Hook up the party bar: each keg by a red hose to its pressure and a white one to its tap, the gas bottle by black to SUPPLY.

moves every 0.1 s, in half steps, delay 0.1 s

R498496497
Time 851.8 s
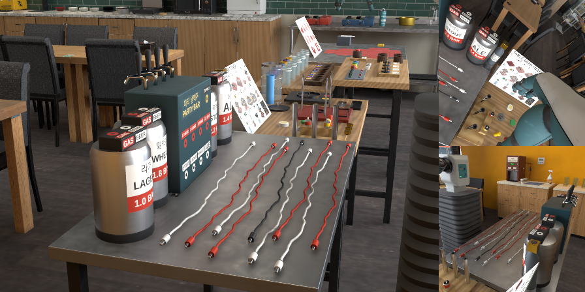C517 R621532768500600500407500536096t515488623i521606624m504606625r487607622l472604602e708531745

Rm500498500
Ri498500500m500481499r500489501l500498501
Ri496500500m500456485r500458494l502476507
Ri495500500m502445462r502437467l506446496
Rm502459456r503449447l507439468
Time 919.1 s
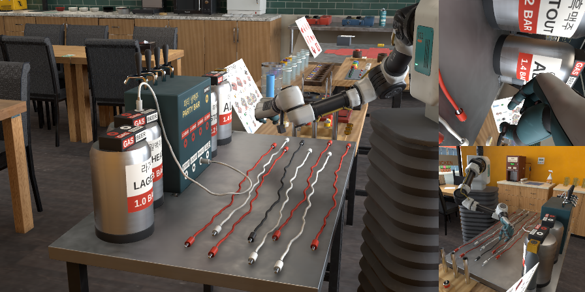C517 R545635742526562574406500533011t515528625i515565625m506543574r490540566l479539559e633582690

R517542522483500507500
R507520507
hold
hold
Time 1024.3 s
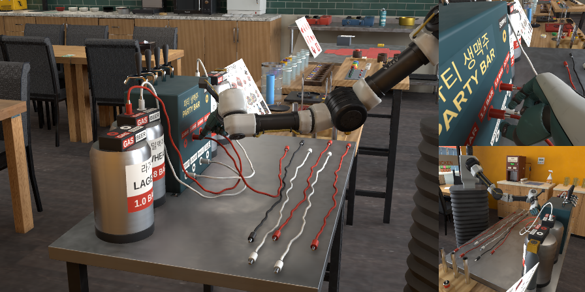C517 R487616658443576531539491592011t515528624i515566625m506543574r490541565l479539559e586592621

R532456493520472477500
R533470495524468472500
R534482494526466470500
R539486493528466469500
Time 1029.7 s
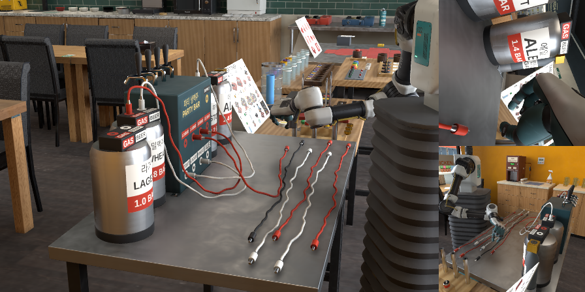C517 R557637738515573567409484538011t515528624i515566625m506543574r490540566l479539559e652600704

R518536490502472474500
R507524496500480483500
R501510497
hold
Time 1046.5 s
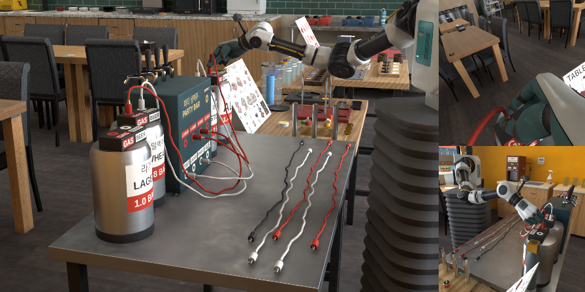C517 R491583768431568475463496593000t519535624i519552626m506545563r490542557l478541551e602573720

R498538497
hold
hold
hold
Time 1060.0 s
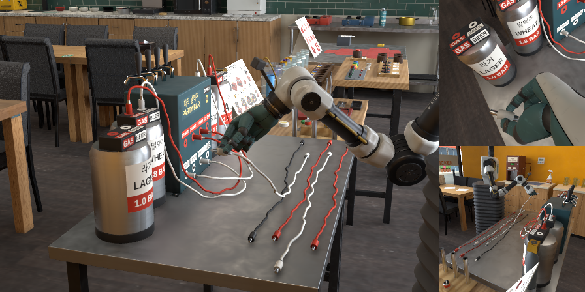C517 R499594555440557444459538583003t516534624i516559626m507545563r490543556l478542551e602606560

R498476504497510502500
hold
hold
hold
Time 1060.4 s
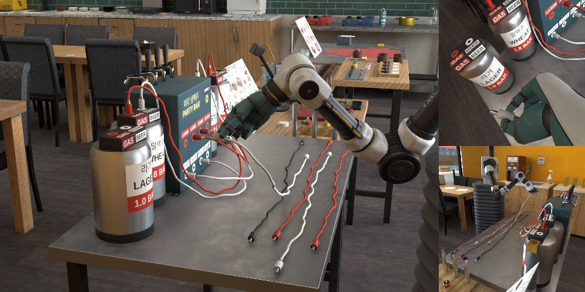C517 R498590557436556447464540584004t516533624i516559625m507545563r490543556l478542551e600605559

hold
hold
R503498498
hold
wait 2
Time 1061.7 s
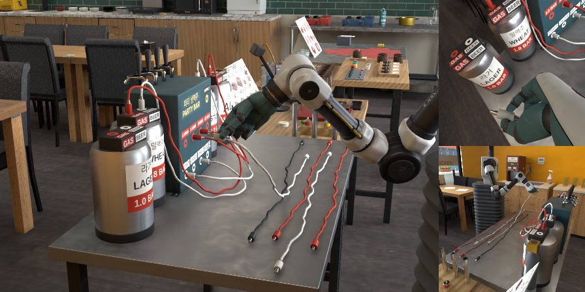C517 R498590558436556447464539585003t516534624i516560626m507545563r490543556l478542551e601605562

B498482501
B497478501
B496473501
B495469501
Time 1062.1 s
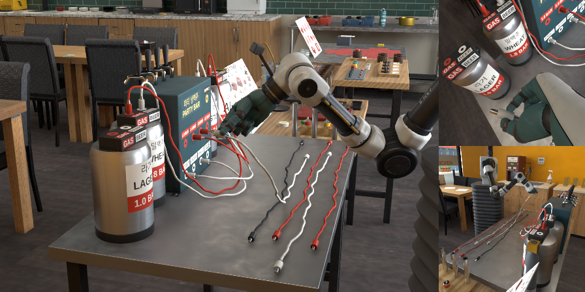C517 R499591567437556447464540584003t516534624i515560626m507545563r490543556l478542551e602605571

B495466501
B495462500
B495459501
B494456501
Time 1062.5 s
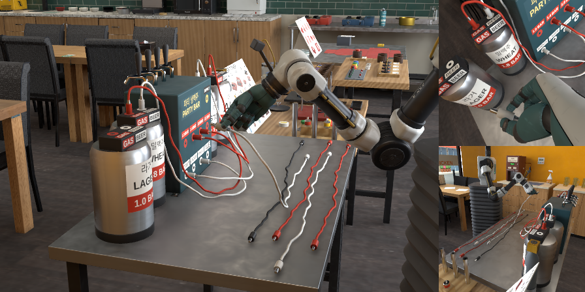C517 R500590583437556446464539584003t517534625i515560626m507545563r490543556l478542551e603605587

B494454501
B494452501
B493451502
B493450502
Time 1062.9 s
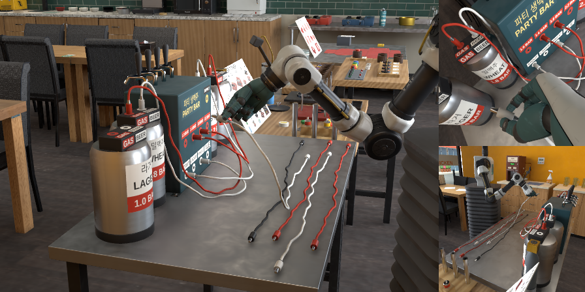C517 R501591604437556446463540584003t517534625i515560626m507545563r490543556l478542551e604605608

B493448501
B493448501
B493448501
B493448501
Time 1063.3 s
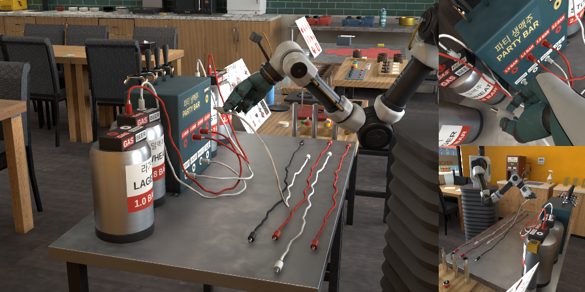C517 R502590626437556446463540584003t517534625i515560626m507545563r490543556l478542551e605606630

B493449501
B493451502
B493453502
B494454501
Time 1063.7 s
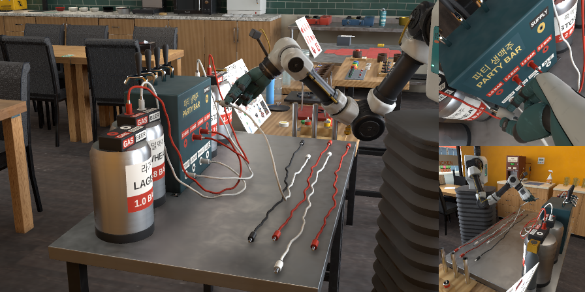C517 R503590647437556446462540584003t517534625i515560626m507545563r490543556l478542551e606606651

Rt499507498 B494457501
B494459501
B495462501
B496466501
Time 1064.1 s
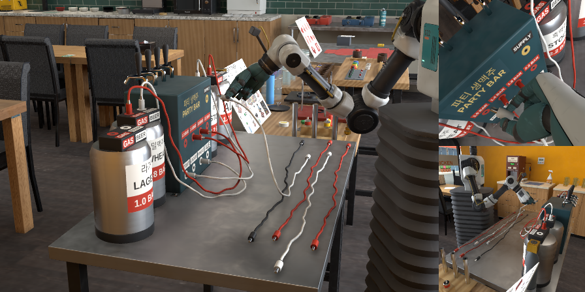C517 R504590665437556445462540584003t517534625i516560626m507545563r490543556l478542551e607606669

B496470501
B496474500
B497478500
B498482501
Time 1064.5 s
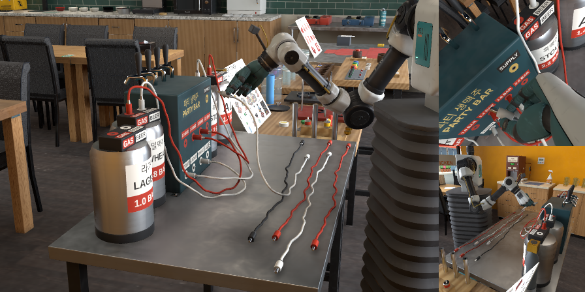C517 R505590676437556445462540584003t517534625i516560626m507545563r490543556l478542551e607606681

B498487501
B499491500
hold
hold
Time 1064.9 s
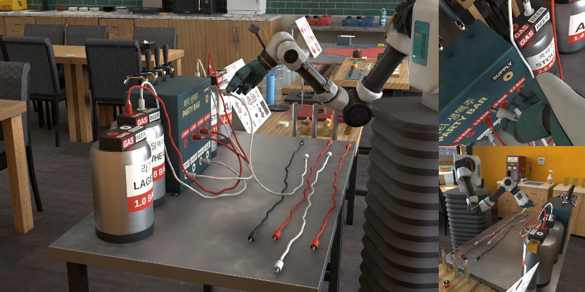C517 R505590681438556445462540584003t517534625i516560626m507545563r490543556l478542551e607606685

hold
hold
hold
hold
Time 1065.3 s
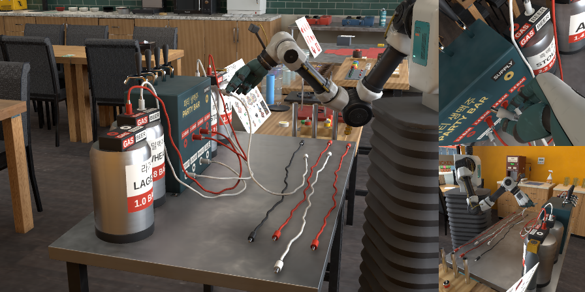C517 R505590680438556445462540584003t516534625i516560626m507545563r490543556l478542551e607606686

R502496499
hold
hold
hold
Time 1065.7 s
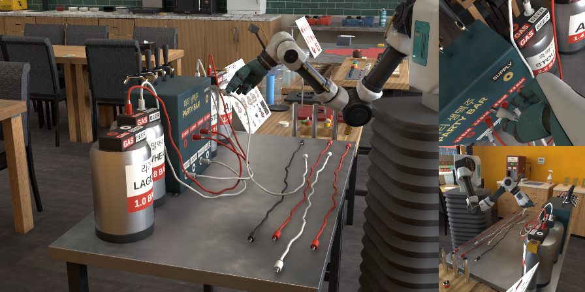C517 R505590680438556445462540584003t516534625i516560626m507545563r490543556l478542551e607606685

hold
hold
hold
hold
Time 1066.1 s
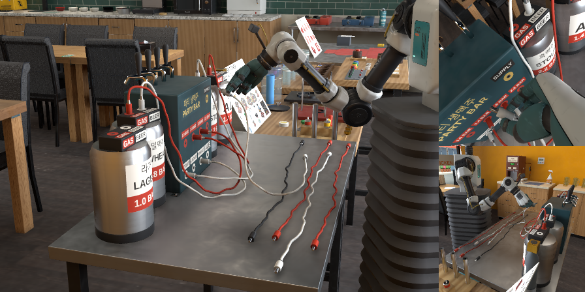C517 R505590680438556445462540584003t516534624i516560626m507545563r490543556l478542551e607606685

hold
hold
hold
hold
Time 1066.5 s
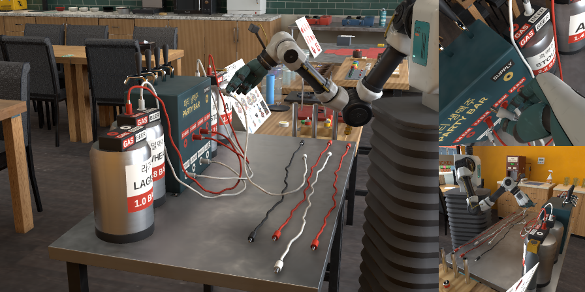C517 R505590680438556445462540584003t516534624i516560626m507545563r490543556l478542551e607606685

hold
hold
hold
R503520501498506497500
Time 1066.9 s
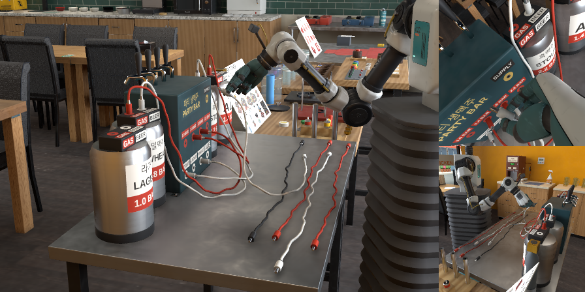C517 R505590680438556445462540584003t516534624i516560626m507545563r490543556l478542551e607606685

R503548505496512491500
R504580509492518484500
R506604516491526480500
R507620517492530477500
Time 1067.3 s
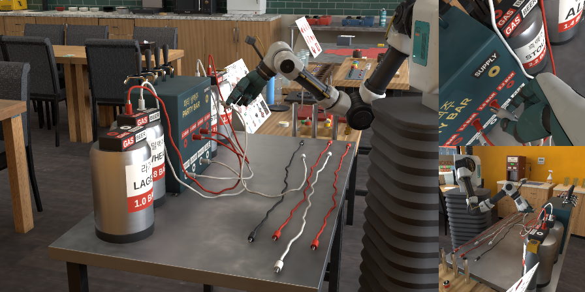C517 R505607683437560451478547585003t516534624i516560626m507545563r490543556l478542551e611609681

R504624517494530477500t500508497i502490496
R498622518495530479500t500510497i502488496
R490618521498532479500t501513496i502486495
R486600519505534479500t501515495i502486495
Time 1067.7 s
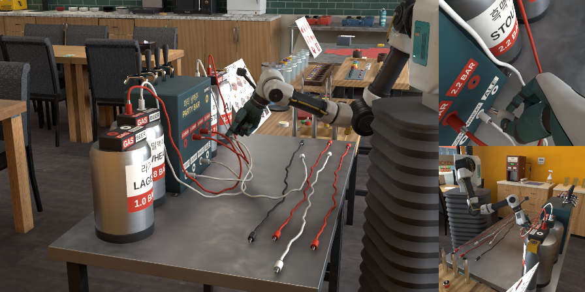C517 R504634688437568462505552585003t516534624i516559625m507545563r490543556l478542551e611611673

R487582516507534478500t502517494i503484494
R492544510509528484500t501519493i503481493
R498512504509520492500
R502496499505510497500t501516494i503484494
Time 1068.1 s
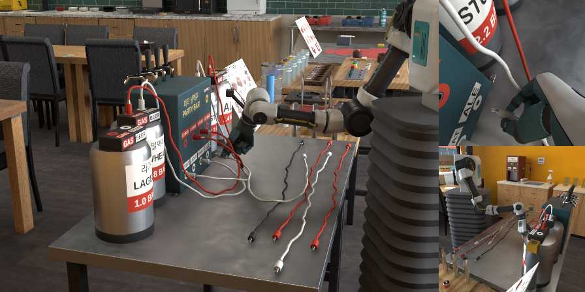C517 R502646691440577479528545585003t516534624i516559625m507545563r490543556l478542551e603609666

Rt500510497i502489497
Rt500509497i501491497
Rt500509498i501491497
hold
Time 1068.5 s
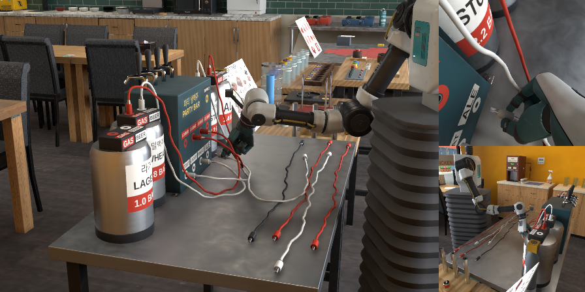C517 R502646691440577480530545584003t516534624i516559626m507545563r490543556l478542551e603609665

hold
R502496499
hold
hold
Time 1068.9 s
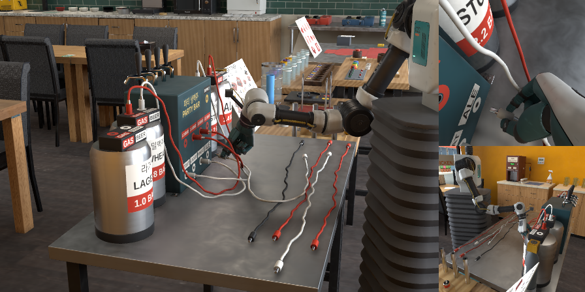C517 R502646691440577480530545584003t516534625i516559625m507545563r490543556l478542551e603609665

R491498504501498497500
R481500508499496496500
R478498507499498496500
R484496506
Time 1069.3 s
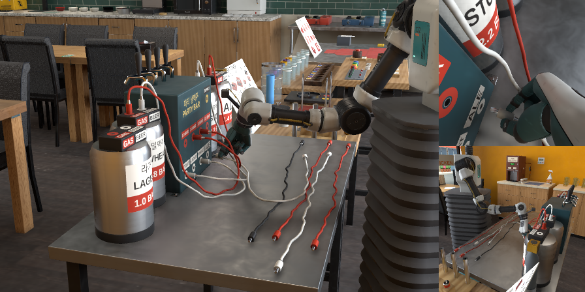C517 R499647693442579479530544585003t516534625i516559625m507545563r490543556l478542551e599606666

R488496503
R491496501
R491496501
R491494501
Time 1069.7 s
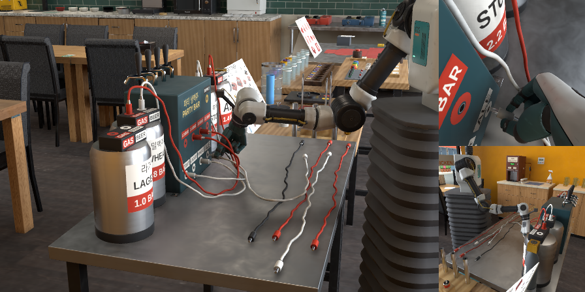C517 R496647693442579479530544585003t516534625i516559625m507545563r490543556l478542551e596605666

R493492504
R496490505
R498490504t501511497i502489497
Rt502513496i502487496
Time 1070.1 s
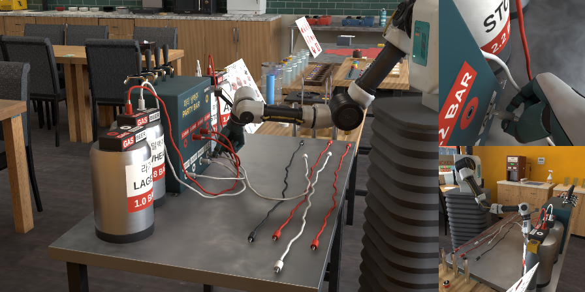C517 R495646695442579479530544585003t514534625i516559626m507545563r490543556l478542551e595604667

Rt502515495i502485495
Rt503517495i503483494
Rt503520493i503480492
R496492498500502500500t504521493i504479492
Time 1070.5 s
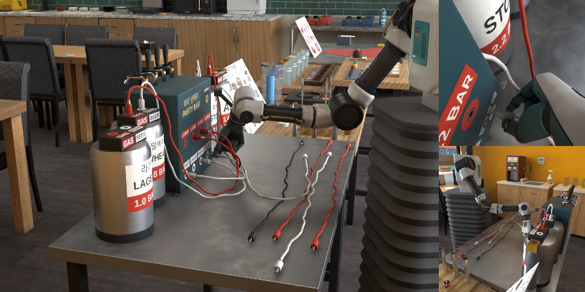C517 R495646695443579479530544585002t513535624i516559626m507545562r490543556l478542551e594604667

R493490497499504498500
R490490499499506498500
R487490499500506500500
R486492497499506498500
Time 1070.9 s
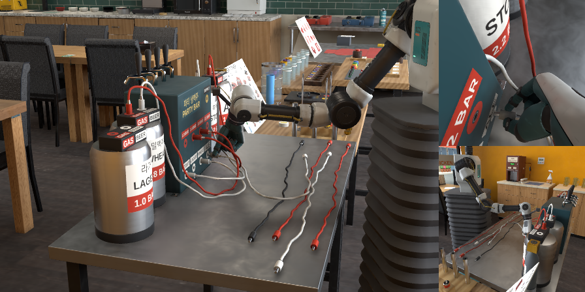C517 R494646695443580481534544583000t511537624i519559626m507545563r490543556l478542551e592602666

R484492498499506498500t506519493i501478491
R486490497
R495498496500500500500t504508497i498490496
R509500499501494502500t504506498i495496498m500500501l500499501
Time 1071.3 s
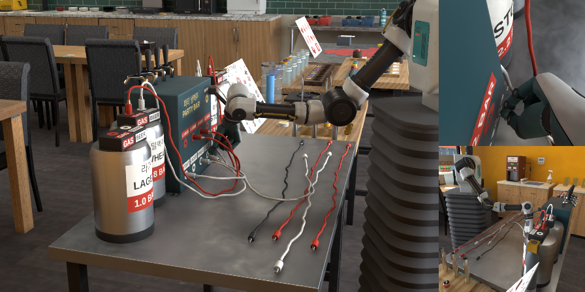C517 R492645695444581482537544582000t513549620i523544621m507545563r490543556l478542551e589600665

R516502502501490504500t502492505i493508505m499499512r500497510l501497509
R512500499501494504500t504493505i496506504
Ri498504502
R501496497t508503499i501496498m500500501r500500501l500500501
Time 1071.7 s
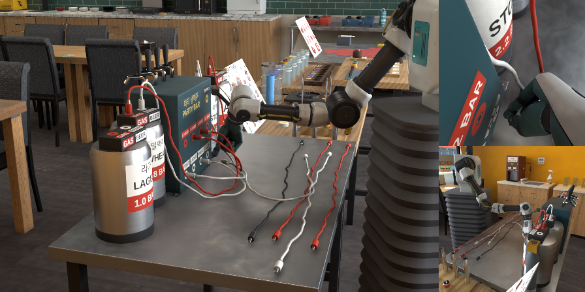C517 R494645695443579480532544584000t508546623i517547624m506544574r490540566l479539559e592603667

Rt508511496i502488495m500500497r500500497l500500497
Rt509515494i503485493
Rm500500497r500500497
Rt508515495i502486493m500500497r500500497l501501498
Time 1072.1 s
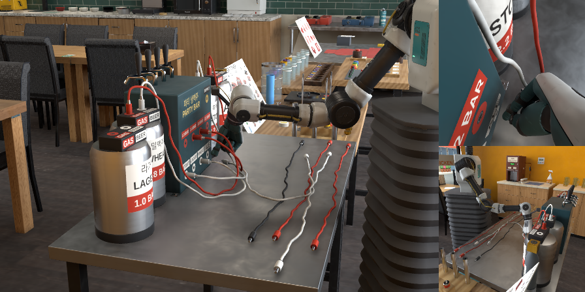C517 R494645695443579480532544584000t508549621i518544623m506544571r490540563l479539556e592602667

Rm500500497r500500497l501501498
Rm500500497r500500497l501501498
Rt509516495i503486493m501500497r500501497l500500498
Rl500500498
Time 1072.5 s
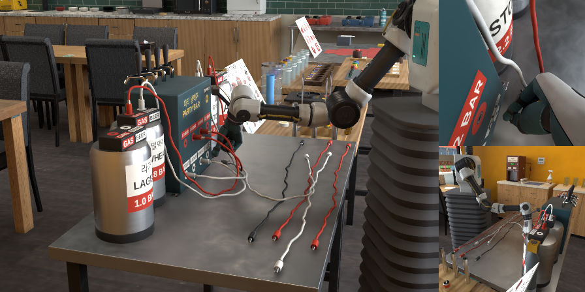C517 R494646695443579480532544584000t507549622i518543623m506545568r490540559l479540554e592602667

Rm500500497r500501498l500500498
Ri503485492m500500497l500501498
Rm500500497r499501499
Rm500500497r499501499
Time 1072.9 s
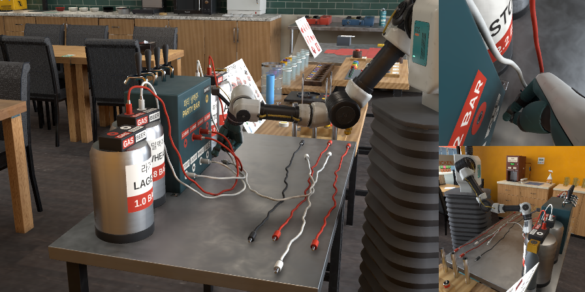C517 R494646695443579480532544584000t507549622i518542622m506546567r490541557l479541551e592602667

Rr499501499l500501499
Rt509516494r500501499
Ri502488494r500502499
hold
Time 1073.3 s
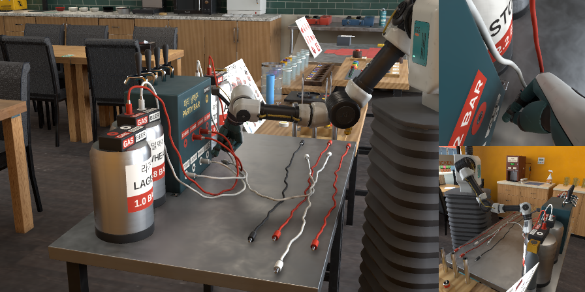C517 R494646695443579480532544584000t508550622i519542622m506547566r490543556l478542551e592602667

Rm500499498r500501500
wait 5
Rt507494502i498509503m500498499r500499501l501499502
Rt507493502i498510504m500497503r500498505l501498504
Ri499509503m500497505r500498507l501498506
Rt507495501m500499506
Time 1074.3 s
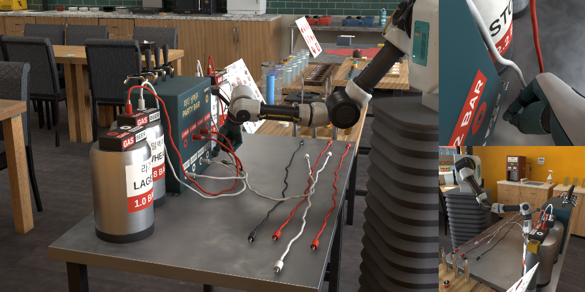C517 R494646695443579480532544584000t507547622i518544623m506544568r490541560l479540554e592602667

Rm500500505r500499504l500499504
Rt507509498i502493497m500500501r500500501l500500501
Rt508516495i503487493m500500497r500500497l500501498
Rt508517494i502487493r500500497l501501497
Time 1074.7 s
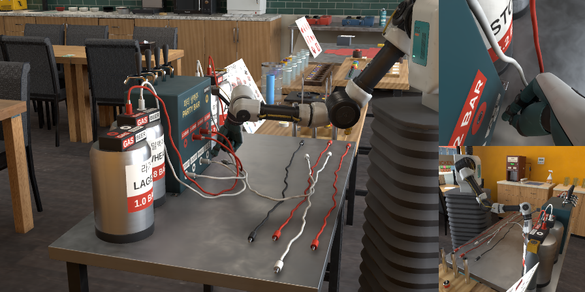C517 R494646695443579480532544584000t509550622i520540622m506544571r490541563l479540557e592602667

Rt507515495i500489494m500500497r500500497
Rm500500497r500500497l500501498
Rl500500498
Rm500500497r500501497l500500498
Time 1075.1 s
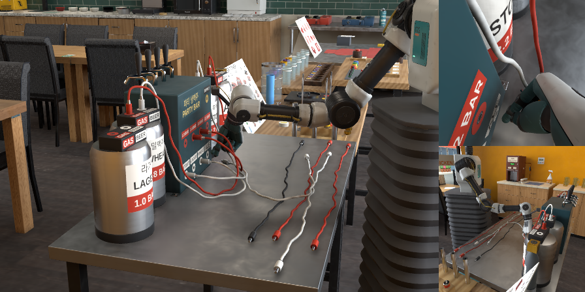C517 R494646695443579480532544584000t508551622i519540621m506545569r490541559l479541554e592602667

Rl500501498
Rm500500497r500501498l500501498
Rr499501498
Rm500500497
Ri502489494r500501499
Rr500501500
Rm500500498
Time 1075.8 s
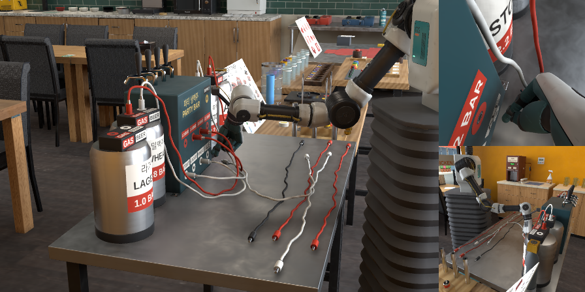C517 R494646695443579480532544584000t508551622i519539621m506547566r490543556l478542551e592602667

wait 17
R519496492508508497500i502490495
R534498487517518496500t508505498i500498498m501499500r500499502l500499501
R539500483523524494500t508489502i498513503m500499503r500498506l501499503
R537502487525528495500t507478503i496524504m500497507r500498505l501498507
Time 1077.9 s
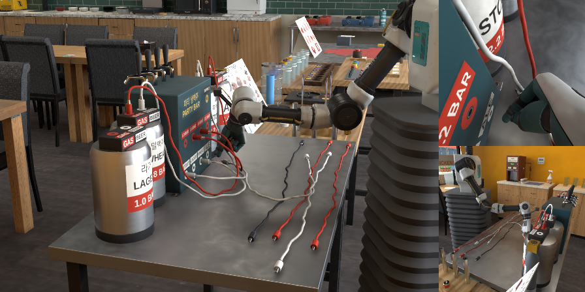C517 R498646694443582491540537584000t508551622i519540621m506547566r490542557l478541552e595605661

R535504488525530495500t507478503i496526505m500498505r500499507
R533506492524528493500i497524506m500499504r500499505
R530508494524528493500m500499503r500499503l500500502
R529508493524528493500i500503500m500500501r500500502l500500502
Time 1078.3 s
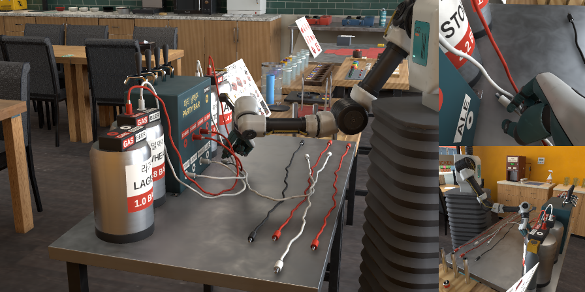C517 R506648693448584518559520578010t514530624i516564626m506545573r490540565l479539558e594604654

R527506494523526494500m500499501r500500501
R521506495519522497500
R513502498512512497500
hold
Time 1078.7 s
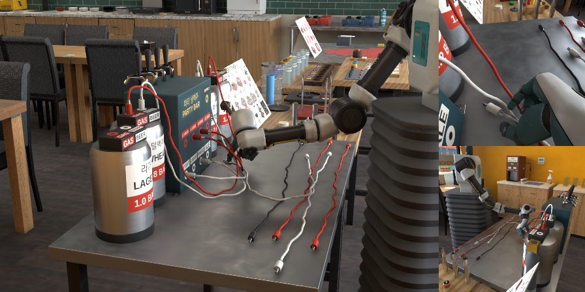C517 R510650693456581539572506569011t515528624i516565625m506544574r490540566l479539560e591602650

R503498498500500500500
hold
hold
R488496503497508502500
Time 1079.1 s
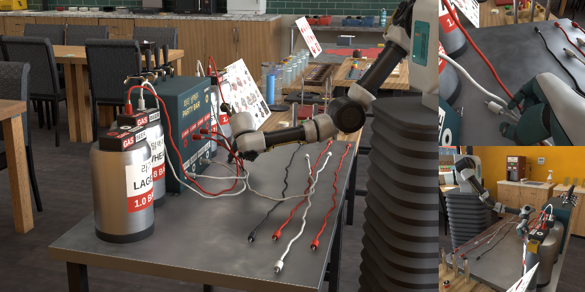C517 R511650693457581540573505569011t515528624i516565625m506544574r490540566l479539560e591602650

R475496510492514503500
R471494517489518505500
R478498524489518505500
R497500528493512504500
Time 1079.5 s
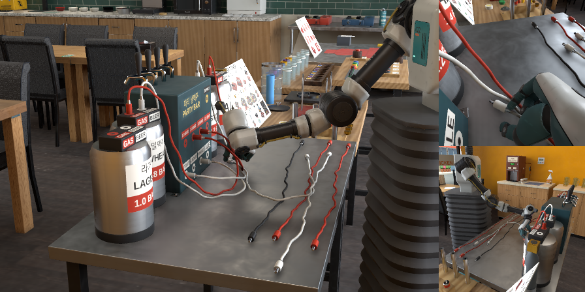C517 R506650696459582540579511560011t515528624i516565625m506544574r490540566l479539560e582595653

R516504523
R520510515
R514514507i499500500
R509516503
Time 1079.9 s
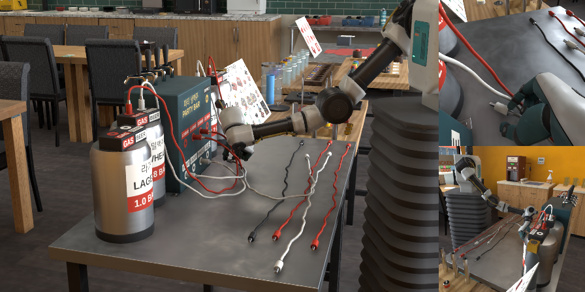C517 R508652701459582539581513557011t515528624i516565625m506543574r490540566l479539560e584597655

R506516501
R503508498
Ri499501500
hold
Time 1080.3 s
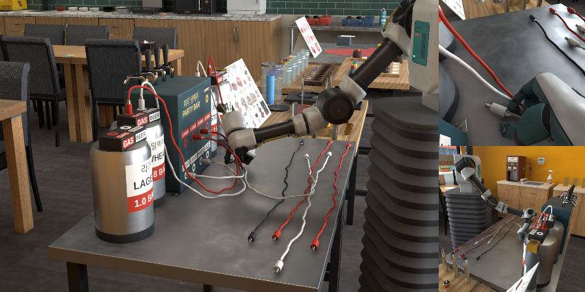C517 R509655701459582540581513557011t515528624i515564625m506543574r490540566l479539560e584597656

Ri499502501
hold
R502500499i499503501
R496496505500498500500
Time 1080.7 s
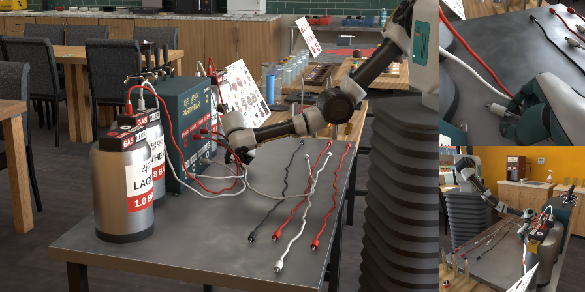C517 R509655701459582540581513557011t515528624i515564625m506543574r490540566l479539560e584597656

R493494512502496499500
R494496516504496499500i499503500
R500500517504496499500i500502500
R502500511
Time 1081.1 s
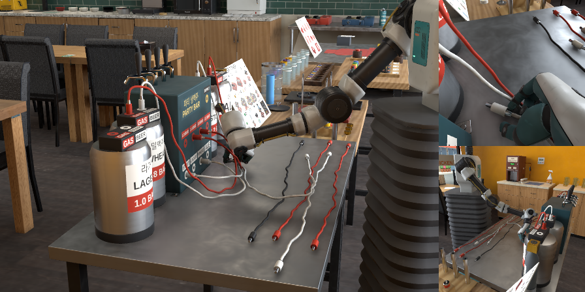C517 R507655704459582540580511559011t515528624i515565626m506543574r490540566l479539560e583596657

R502500503
hold
hold
Ri499503500
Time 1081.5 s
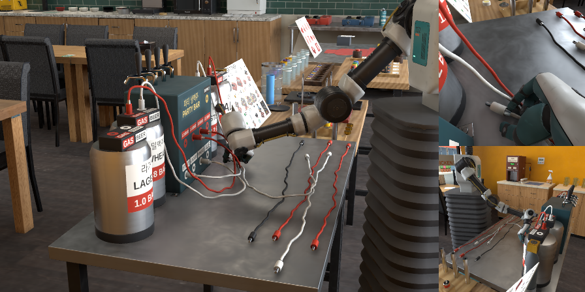C517 R507655705458581540579511560011t515528624i515565625m506543574r490540566l479539560e583596657

hold
hold
R506498501
R508498502t500505500i500498501
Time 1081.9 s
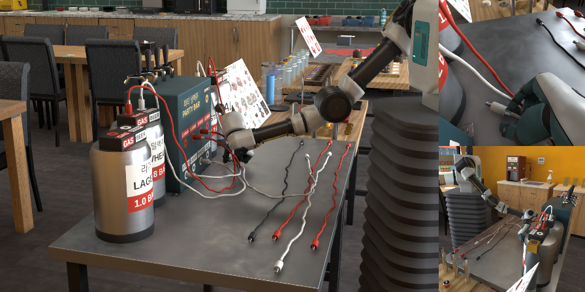C517 R507655705458581540579511560011t515528624i515565625m506543574r490540566l479539560e583596657

Ri500497501
Rt500505500i500497500
Rt500504500i501495500
Rt500504500i501495500
